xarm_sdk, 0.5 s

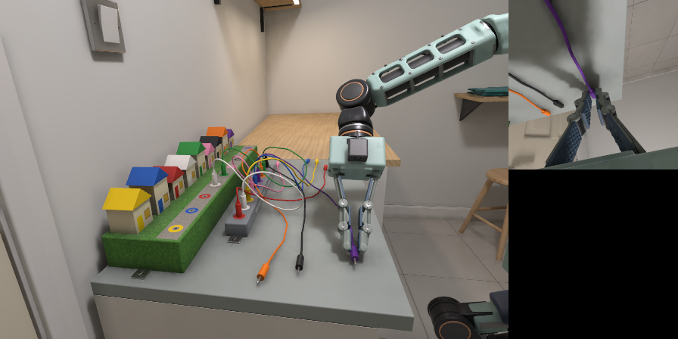R 501 203 31, 4 69 -73, -100 4 -2, 10. Base. Camera 559 659 303, 21 -93 -31, -98 -21 -5
arm.set_servo_cartesian([500.9, 202.9, 30.8, -178.1, 43.3, -90.9])
arm.set_gripper_position(65)
base.move(0.0, 0.0, 0.0)

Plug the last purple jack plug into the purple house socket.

arm.set_servo_cartesian([538.0, 120.9, 102.8, -161.2, 23.2, -79.9])
arm.set_gripper_position(0)
base.move(0.0, -0.1, 0.0)
